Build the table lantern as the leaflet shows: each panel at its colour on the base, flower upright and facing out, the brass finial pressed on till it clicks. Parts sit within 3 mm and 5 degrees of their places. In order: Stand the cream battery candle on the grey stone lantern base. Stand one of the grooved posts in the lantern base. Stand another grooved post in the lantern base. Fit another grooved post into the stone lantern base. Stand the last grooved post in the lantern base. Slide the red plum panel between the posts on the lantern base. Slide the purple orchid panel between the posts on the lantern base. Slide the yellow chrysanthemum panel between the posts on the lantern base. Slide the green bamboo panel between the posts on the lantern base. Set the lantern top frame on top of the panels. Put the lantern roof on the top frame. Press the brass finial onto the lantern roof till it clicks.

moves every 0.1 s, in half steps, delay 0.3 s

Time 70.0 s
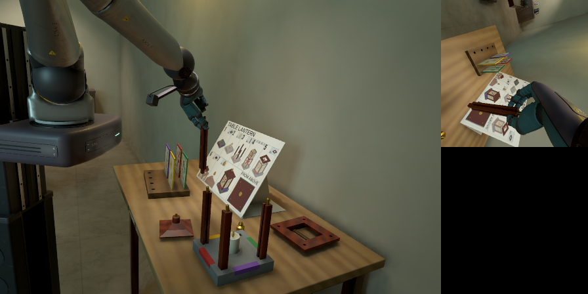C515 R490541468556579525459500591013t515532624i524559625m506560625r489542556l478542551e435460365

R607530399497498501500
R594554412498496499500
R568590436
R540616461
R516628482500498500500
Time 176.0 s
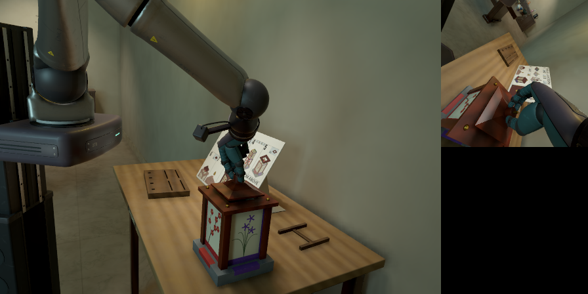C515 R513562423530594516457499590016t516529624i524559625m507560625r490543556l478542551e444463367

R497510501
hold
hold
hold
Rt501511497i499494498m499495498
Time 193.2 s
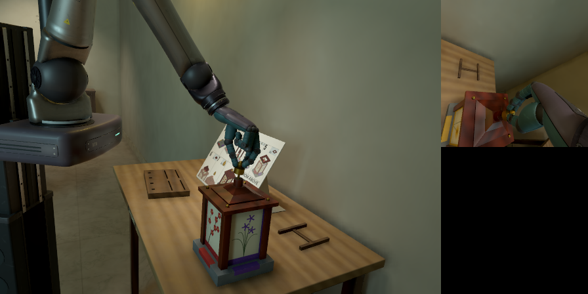C515 R515554423505598480598492485006t515533624i524552625m509556626r490543556l478542551e440436403

R494502501497500489500
R497504501
R497508501t500522492i499497499m502483492
R497510501
R496512500
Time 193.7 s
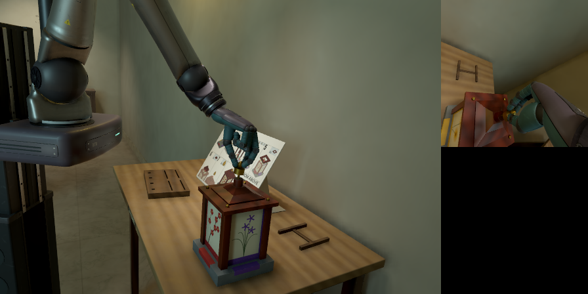C515 R515554423510597479598487485004t514535624i524552625m503556626r490543556l478542551e441436402

R497512498
R498498499t498519492m505483490
hold
hold
hold
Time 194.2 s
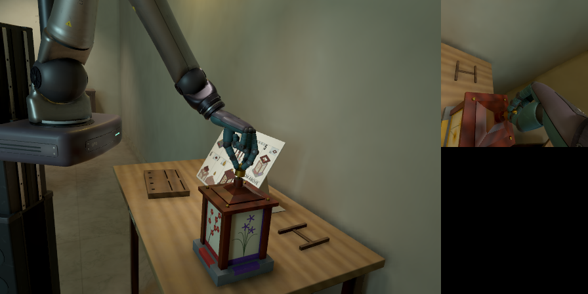C515 R515555423511597478598485485002t514537624i523550625m500556626r490543556l478542551e443437401

hold
hold
hold
R496496500
R496494500i500500499
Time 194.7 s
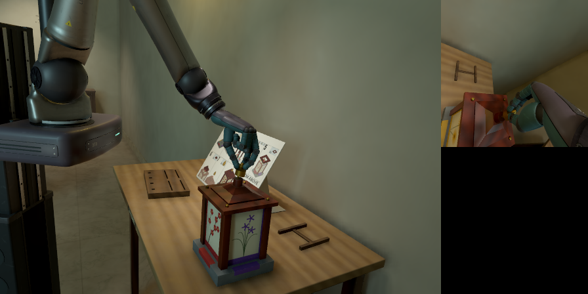C515 R515555423511597478598486485003t514536624i523550624m505559627r490543556l478542551e442437402

hold
R498494499
Ri500501501m499480489
hold
hold
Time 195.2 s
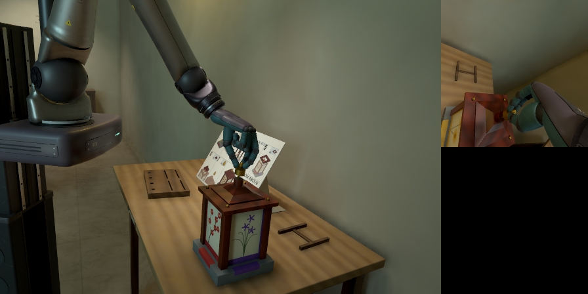C515 R515554423511597478598486485003t514536624i523550624m506559627r490543556l478542551e442437402

Rt502520493i500503502m495478488
Rt506520493i501506502m494477487
hold
R497498498501500498500t506520493i501503501
R496498500506500494500
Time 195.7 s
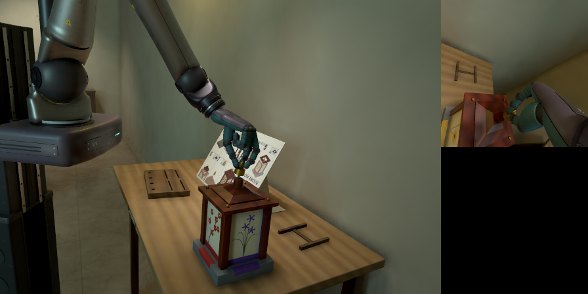C515 R515554423511597478598486485003t509536623i523547624m509560627r490543556l478542551e441436402

R494498499509500489500t501520493i500498500
R493498500511500486500
R493498500512500484500
R493498500510500487500
Rt499520491i499500499
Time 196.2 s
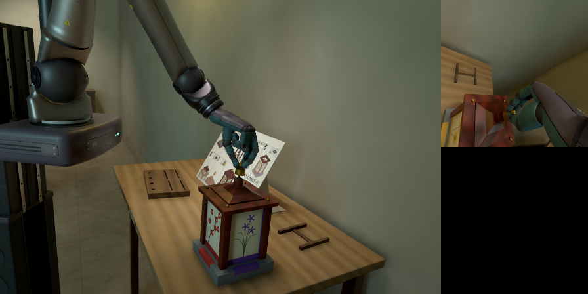C515 R515554423514597481597483484003t515536624i524551625m505557626r490543556l478542551e441436401

hold
hold
hold
hold
R497500501
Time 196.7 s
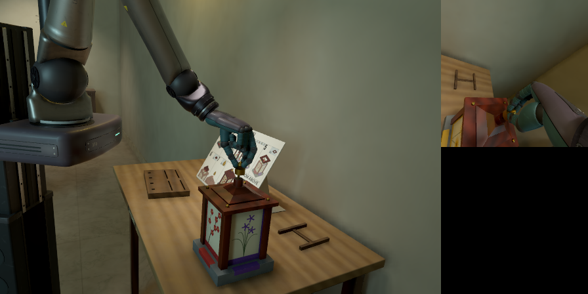C515 R514554424520597486596478483004t515536624i524551624m505557626r490543556l478542551e440438398

R496500502498500503500
hold
R497504501
R496508500
R497510498
R497510498
R498512499498500499500
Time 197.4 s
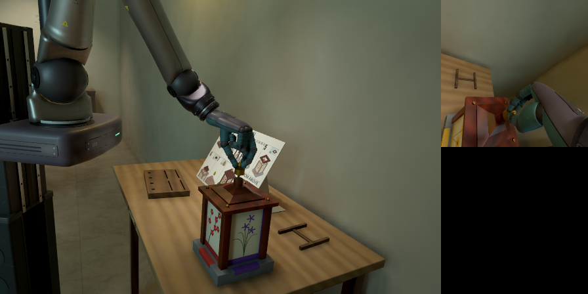C515 R514554424519597485596479483004t515535624i524551624m505557626r490543556l478542551e441437399

R497512501
R497512501
Rt498520493i499498500
hold
R498498499
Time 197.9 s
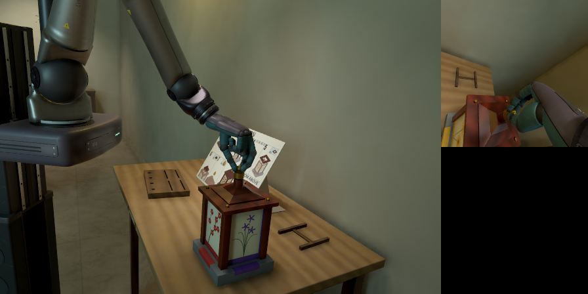C515 R514557424519597485596479484004t515535624i524551624m505557626r490543556l478542551e443439397

hold
hold
hold
hold
hold
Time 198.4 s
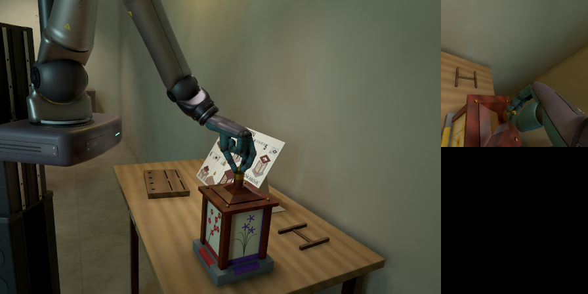C515 R514557424519597484596478484004t514535624i523551625m505557626r490543556l478542551e444440397

R496504500
R496508500
R496512500
R497518498
R497522498
R497526498
R497530498t503521491i498492496m501485494
R497532498
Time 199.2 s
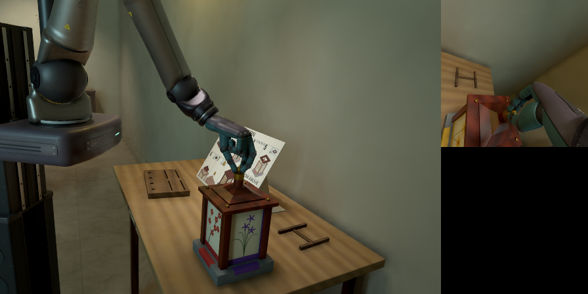C515 R514557424520597484596478484004t514536624i523551625m505557626r490543556l478542551e445440397

R497532498
hold
R498526499
R497518498
R498510499
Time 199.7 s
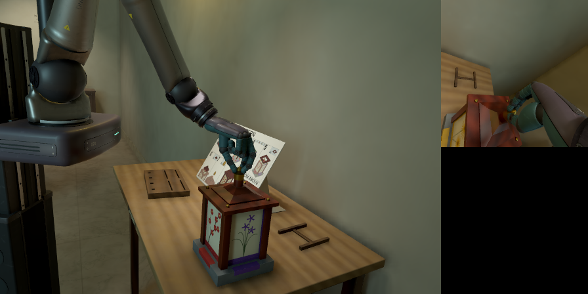C515 R514558424521596484596476484005t514535624i524551624m507559627r490543556l478542551e446441396

R497502498
R498496499
R498492499
R498490499
hold
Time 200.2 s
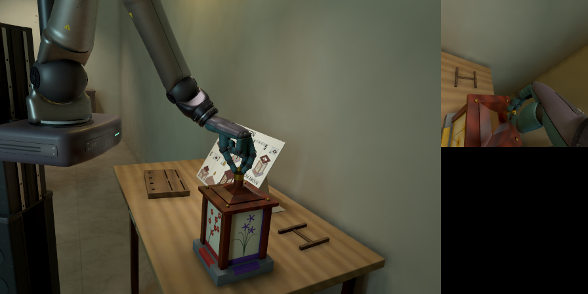C515 R514558424520597484596478483004t515535624i524550624m508559627r490543556l478542551e445440397

hold
hold
hold
R497498501497500501500
R496500502494502499500
